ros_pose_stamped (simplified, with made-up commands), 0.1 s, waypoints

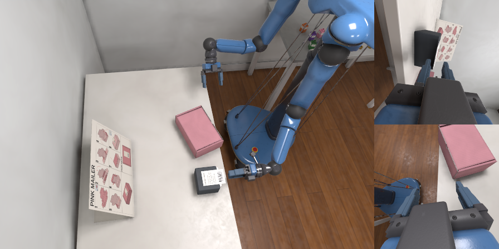R 472 -24 927, -2 70 -71, 98 16 12, 94. L 481 501 863, 99 -3 -10, 10 0 99, 30. Base. Camera 846 920 2180, -13 -48 -87, -99 16 5
right_pose: {position: {x: 0.4724, y: -0.0240, z: 0.9272}, orientation: {x: -0.581, y: -0.720, z: -0.287, w: 0.249}}
right_gripper: {position: 0.0938}
left_pose: {position: {x: 0.4813, y: 0.5013, z: 0.8631}, orientation: {x: 0.531, y: 0.519, z: 0.467, w: 0.481}}
left_gripper: {position: 0.0305}
base: {forward: 0.0000, left: 0.0000, turn_left: 0.000}

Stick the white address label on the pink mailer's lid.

right_pose: {position: {x: 0.4727, y: -0.0240, z: 0.9262}, orientation: {x: -0.579, y: -0.723, z: -0.282, w: 0.250}}
right_gripper: {position: 0.0940}
left_pose: {position: {x: 0.5152, y: 0.4999, z: 0.8576}, orientation: {x: 0.533, y: 0.520, z: 0.465, w: 0.479}}
base: {forward: -0.0001, left: -0.0002, turn_left: 0.000}
